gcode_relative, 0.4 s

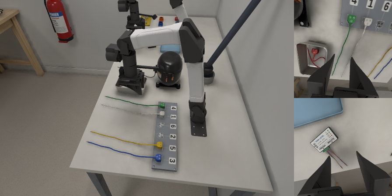R 401 -293 119, -6 3 -100, 6 100 2, 75. L 336 242 108, -2 2 -100, 6 100 2, 46. Camera 230 866 700, 9 -69 -72, -99 -12 -1

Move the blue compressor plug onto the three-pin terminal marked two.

T2 G91 G1 X-29.0 Y81.0 Z0.8 A-0.3 B-0.2 C0.8 S46.4
